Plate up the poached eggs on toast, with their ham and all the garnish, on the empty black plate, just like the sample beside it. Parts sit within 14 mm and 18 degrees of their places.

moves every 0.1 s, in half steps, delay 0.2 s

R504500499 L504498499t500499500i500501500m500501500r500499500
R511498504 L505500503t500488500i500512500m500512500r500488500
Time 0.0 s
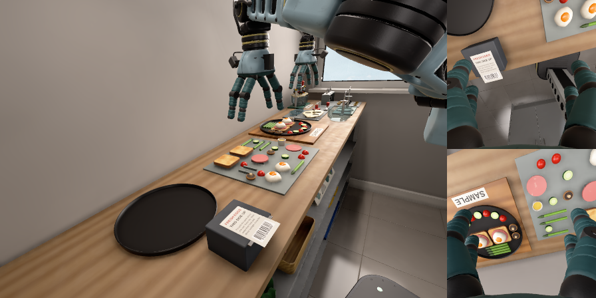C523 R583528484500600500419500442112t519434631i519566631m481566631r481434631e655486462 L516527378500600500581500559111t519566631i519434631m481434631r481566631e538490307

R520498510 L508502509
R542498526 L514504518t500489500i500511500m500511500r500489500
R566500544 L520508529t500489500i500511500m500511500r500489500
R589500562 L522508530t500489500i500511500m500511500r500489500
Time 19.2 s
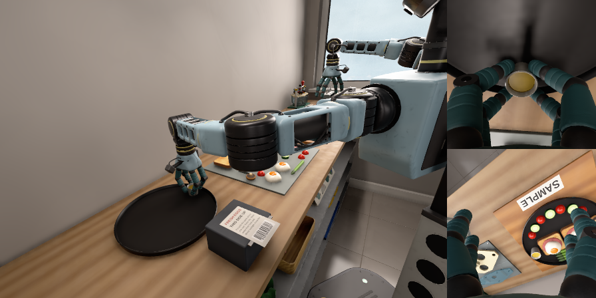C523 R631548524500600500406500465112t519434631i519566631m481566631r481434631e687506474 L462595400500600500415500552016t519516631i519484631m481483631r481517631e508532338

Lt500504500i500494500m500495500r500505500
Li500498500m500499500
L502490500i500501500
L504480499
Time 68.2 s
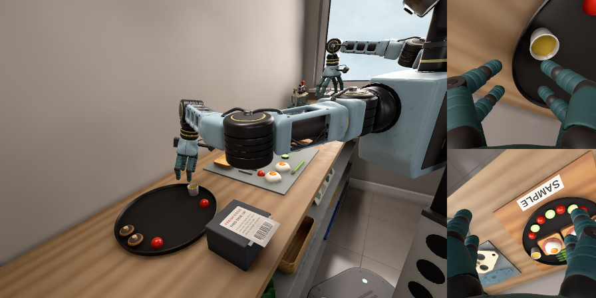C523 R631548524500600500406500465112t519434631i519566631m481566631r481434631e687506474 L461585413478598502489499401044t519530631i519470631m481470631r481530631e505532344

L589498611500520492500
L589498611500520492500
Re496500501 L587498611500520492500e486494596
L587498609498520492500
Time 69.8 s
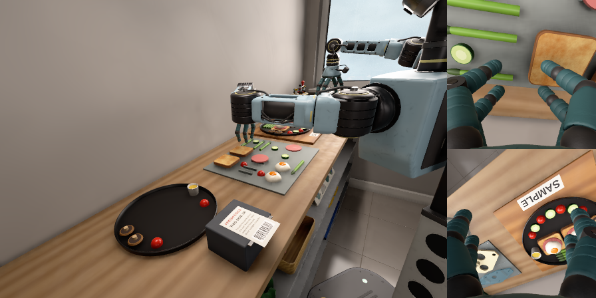C523 R631548524500600500406500465112t519434631i519566631m481566631r481434631e687506474 L520585489497600501447499415044t519530631i519470631m481470631r481530631e517531414

L546510556502510498500
L527506533502506500500
L513502516
hold
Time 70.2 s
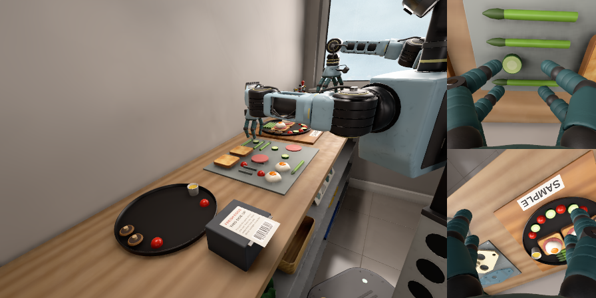C523 R631548524500600500406500465112t519434631i519566631m481566631r481434631e687506474 L531587502500600500440500420044t519530631i519470631m481470631r481530631e530532426

hold
hold
hold
hold
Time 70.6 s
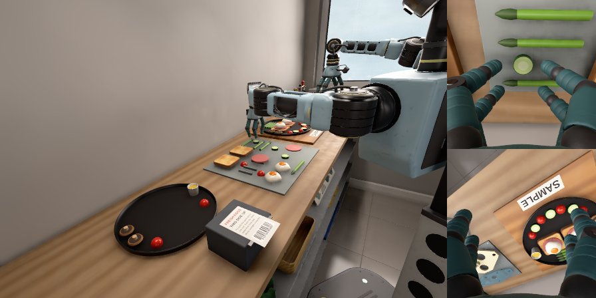C523 R631548524500600500406500465112t519434631i519566631m481566631r481434631e687506474 L532587504500600500439500420044t519530631i519470631m481470631r481530631e532532426

L499498494
hold
hold
L499498496
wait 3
L501506496t500495500i500505500m500505500r500495500
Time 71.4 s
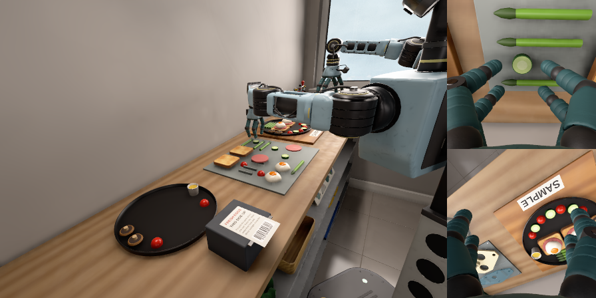C523 R631548524500600500406500465112t519434631i519566631m481566631r481434631e687506474 L531587504500600500439500420044t519530631i519470631m481470631r481530631e531532426

L501514496
L501520496t500495500m500505500r500495500
L501524496t500495500i500505500m500505500r500495500
L503526495i500505500m500505500r500496500
L503528493i500504499m500505499r500496499
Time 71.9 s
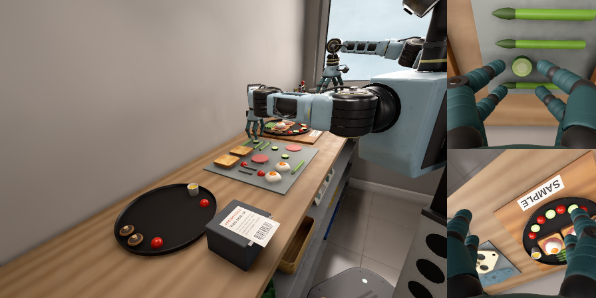C523 R631548524500600500406500465112t519434631i519566631m481566631r481434631e687506474 L532590503500600500439500420033t519524631i519475631m481475631r481525631e531533426

L501530494t500494499i500509498m500510498r500491498
L501528494t500499500i500501500m500501500r500499500
L499520496t500501500
Lm500496501
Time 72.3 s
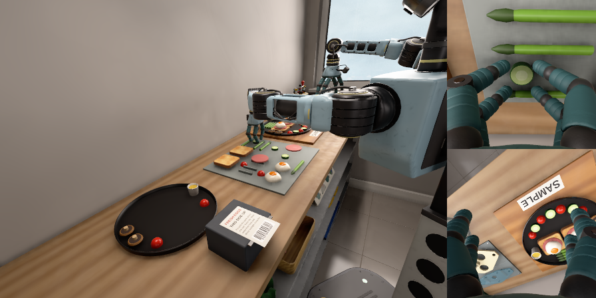C523 R631548524500600500406500465112t519434631i519566631m481566631r481434631e687506474 L532595503500600500439500420021t519519631i519481630m481482630r481518630e531536426

hold
hold
Lt500496500i500504500m500505500r500496500
Lm500505500
Lt500496500m500505500
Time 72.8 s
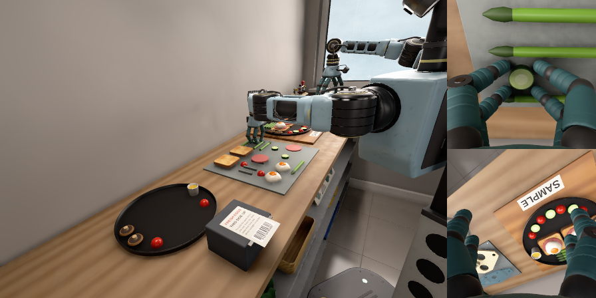C523 R631548524500600500406500465112t519434631i519566631m481566631r481434631e687506474 L532597503500600500439500420025t519521631i519479631m481480631r481520631e531536426

Lt500496500i500504500m500505500r500496500
Lt500496500i500504500m500505500r500496500
Lt500496500i500504500m500505500r500496500
Lt500496500i500504500m500505500r500496500
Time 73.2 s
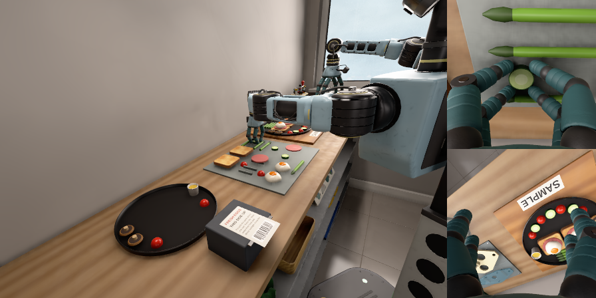C523 R631548524500600500406500465112t519434631i519566631m481566631r481434631e687506474 L532597503500600500439500420014t519515631i519484631m481486631r481516631e531536426

Lt500501500i500504500m500505500r500496500
Lt500501500i500499500m500506500r500498500
Lm500506500r500501500
Lm500507499
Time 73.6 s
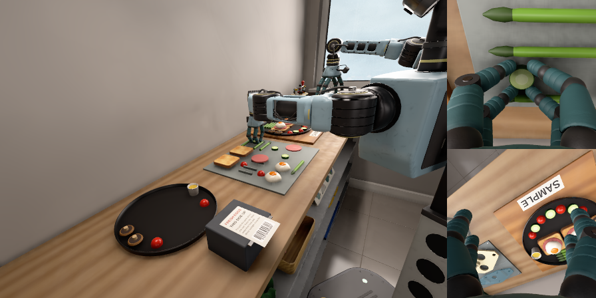C523 R631548524500600500406500465112t519434631i519566631m481566631r481434631e687506474 L532596503500600500439500420012t519515631i519486631m481489632r481513631e531536426

Lt500496498i500506498m500506497r500495498
L501498496t500495498i500509497m500507496r500491497
L501488496i500508498
L499470494i500505499r500494498
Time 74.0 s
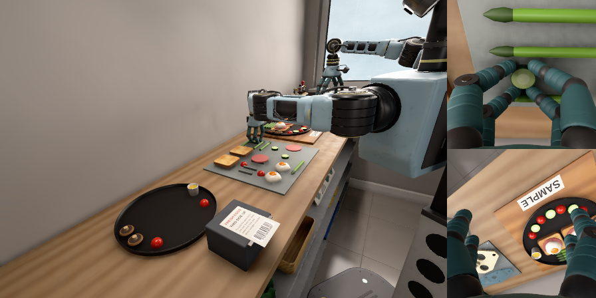C523 R631548524500600500406500465112t519434631i519566631m481566631r481434631e687506474 L532597503500600500439500420010t519514630i519488630m481492631r481512631e531536426

L492450481500502500500r500496499
L485436464500504500500
L471444432500508500500
L455462405500512500500i500505498m500503499
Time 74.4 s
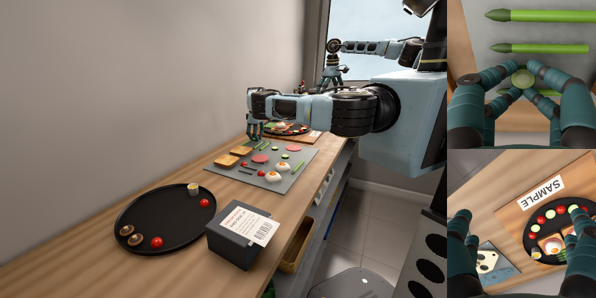C523 R631548524500600500406500465112t519434631i519566631m481566631r481434631e687506474 L531590501500600500439500421009t519514630i519488631m481494630r481510630e527533423

L445482382500516498500
L441492373498516498500
L440498369498516498500
L440498369498516498500
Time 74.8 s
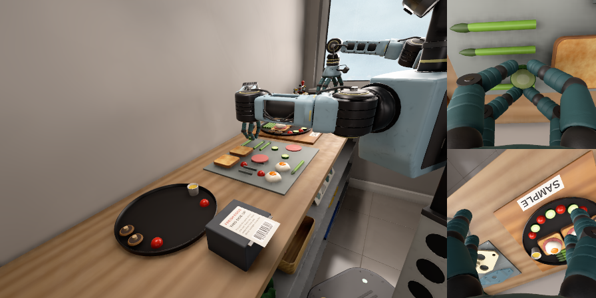C523 R631548524500600500406500465112t519434631i519566631m481566631r481434631e687506474 L522585484500600501433501426009t519514630i519489631m481494630r481510630e512532407

L440500369498518498500
L440500371498518500500
L440500371498516500500m500502499
L438500371498516500500
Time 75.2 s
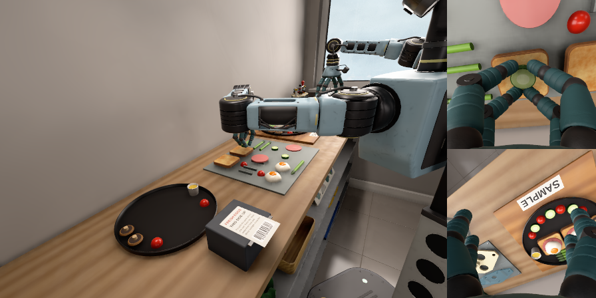C523 R631548524500600500406500465112t519434631i519566631m481566631r481434631e687506474 L511585462500600501426501433009t519514630i519489631m481494630r481510630e502532385

L438498369498516498500
L440498369498518498500
L440498371498518500500
L440500371498516500500
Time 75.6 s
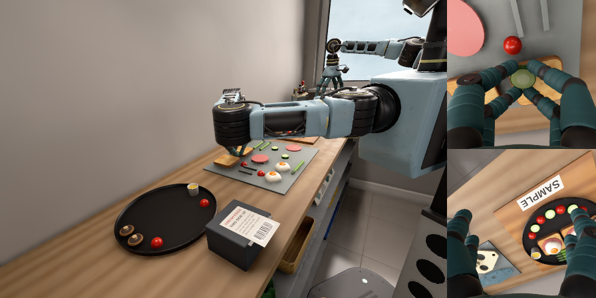C523 R631548524500600500406500465112t519434631i519566631m481566631r481434631e687506474 L500585441500600501420501440009t519514630i519489631m481494630r481510630e501532363

L440500371498516500500
L440500369498516500500i500506497
Re496500501 L440498371498516500500e541504406
L440498371498516500500e544508414
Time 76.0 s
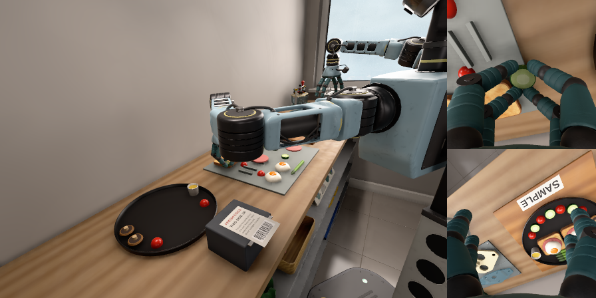C523 R631548524500600500406500465112t519434631i519566631m481566631r481434631e687506474 L490585419500600501414501449008t519514630i519489630m481494630r481510630e505532343

L441498373498518500500
L440500371498518500500
L440498371498516500500
L440498371498516500500
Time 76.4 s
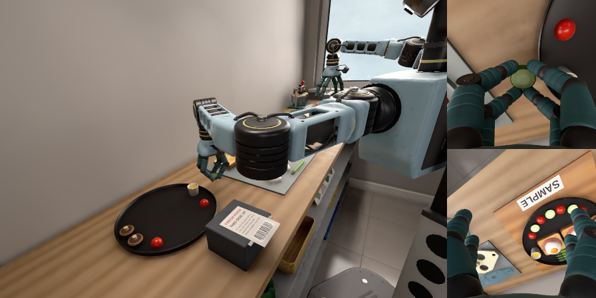C523 R631548524500600500406500465112t519434631i519566631m481566631r481434631e687506474 L479585398501600501409501458008t519514630i519489630m481494630r481510630e513533329

L440498371498516500500e540502454
L440498371498516502500e535502463
L441498373498516502500e530508474
L441500375498516502500
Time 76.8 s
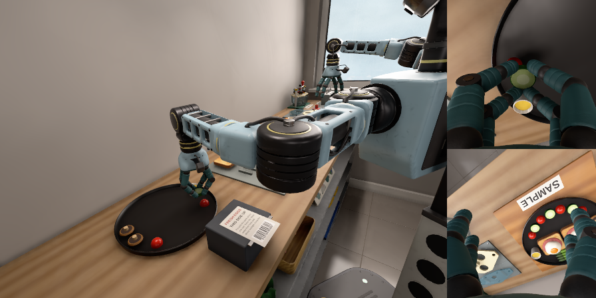C523 R631548524500600500406500465112t519434631i519566631m481566631r481434631e687506474 L468585376501600501406501466008t519514630i519489630m481494630r481510630e521533320

L446510382498516500500
L451522393498514500500
L464542419498510502500
L475554446498506502500
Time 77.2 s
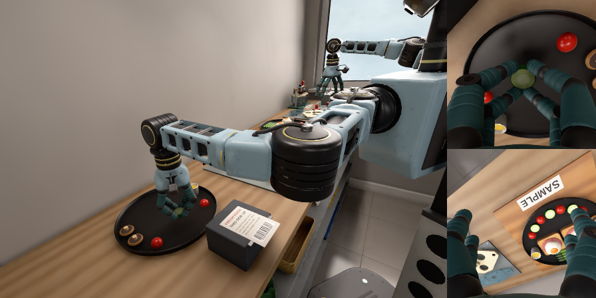C523 R631548524500600500406500465112t519434631i519566631m481566631r481434631e687506474 L458587356501600500403501475008t519514630i519489630m481494630r481510630e524533317

L488556472
L496544489e498510502
L502526498e496508503
L502512500t499497499i500504499m500501500r501498499e496508503
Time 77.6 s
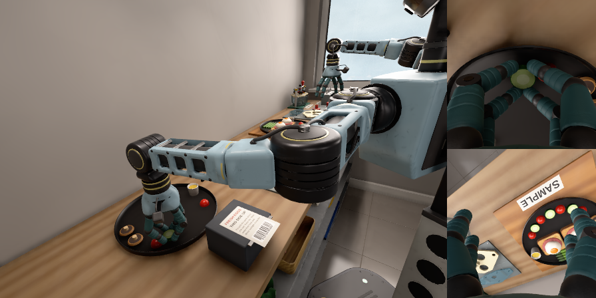C523 R631548524500600500406500465112t519434631i519566631m481566631r481434631e687506474 L455596349501600500402501478008t519514630i519489630m481494630r481510630e524534317

Lr501499499
Lr501499499
Lr501498499
Lr501498499
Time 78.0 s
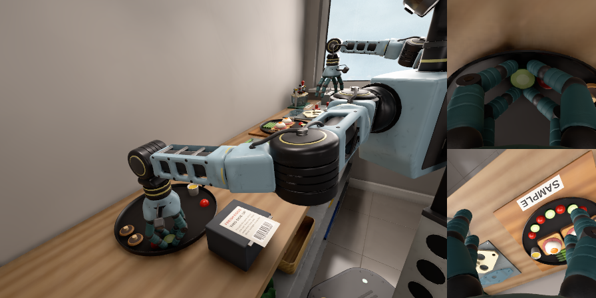C523 R631548524500600500406500465112t519434631i519566631m481566631r481434631e687506474 L455598349500600500402500478009t519514630i519488630m481493631r481510630e524535317

hold
hold
L504496501
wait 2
L504498499
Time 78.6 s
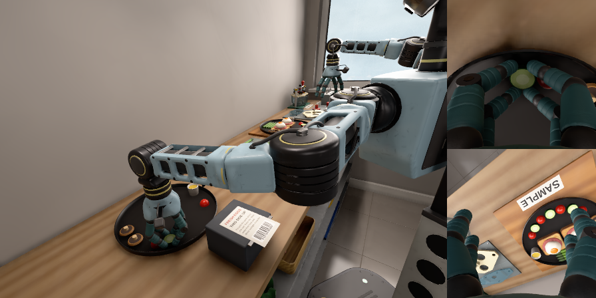C523 R631548524500600500406500465112t519434631i519566631m481566631r481434631e687506474 L455597349500600500403500478009t519514630i519488630m481493631r481510630e524535317

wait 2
Lt500498500i500503499r501499500
Lt500499500i500501500m500501500
Lt500501500i500499500m500499500r500501500
Lt500503500i500497500m500497500r500503500
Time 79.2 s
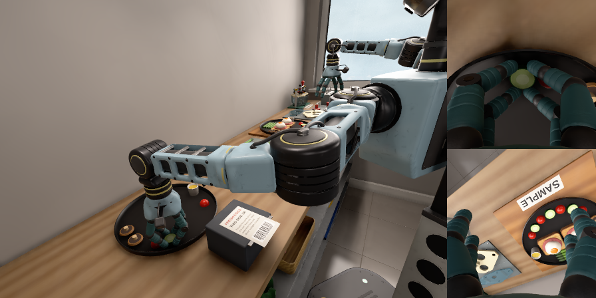C523 R631548524500600500406500465112t519434631i519566631m481566631r481434631e687506474 L455597349500600500403500478009t519514631i519488631m481493631r481511630e524535317

Lt500505500i500495500m500495500r500505500
Lt500507500i500493500m500487500r500508500
Lt500504500i500494500m500486500
Lt500501500i500495500m500487500r500504501
